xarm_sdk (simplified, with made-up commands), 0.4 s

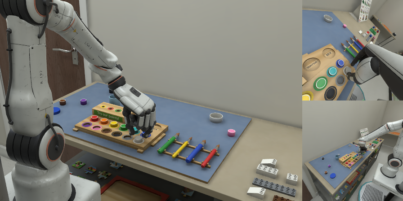R 464 -99 69, -1 5 -100, 13 -99 -5, 16, tips 21 41 177, 21 93 178, 9 62 104, -14 57 93, -30 55 83. Base. Camera -509 -580 677, 84 37 -41, 41 -91 1
arm.set_servo_cartesian([464.3, -98.7, 68.9, -177.3, 0.4, 7.6])
arm.set_gripper_position(97)
arm.move_thumb(21.4, 40.6, 176.6)
arm.move_index(21.3, 93.3, 178.2)
arm.move_middle(9.1, 61.6, 104.3)
arm.move_ring(-13.9, 57.2, 92.6)
arm.move_little(-30.2, 55.1, 83.4)
base.move(0.0, 0.0, 0.0)

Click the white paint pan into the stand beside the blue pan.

arm.set_servo_cartesian([464.8, -99.6, 72.0, -174.8, 0.4, 7.7])
arm.set_gripper_position(34)
arm.move_thumb(21.4, 47.1, 176.6)
arm.move_index(22.5, 84.6, 178.3)
arm.move_middle(9.0, 61.6, 105.4)
arm.move_ring(-14.0, 57.2, 93.6)
arm.move_little(-29.7, 55.1, 84.5)
base.move(0.1, 0.0, 0.0)
